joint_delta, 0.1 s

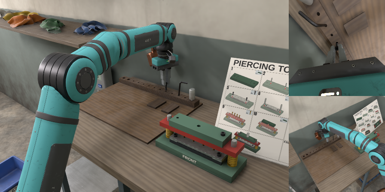R joints 7 28 68 0 83 -60, 927 -100 82, 0 0 -100, -81 59 0, 12. Base. Camera -111 -486 572, 81 39 -45, 40 -91 -6

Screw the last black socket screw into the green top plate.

R504491460500549476488 B500500500
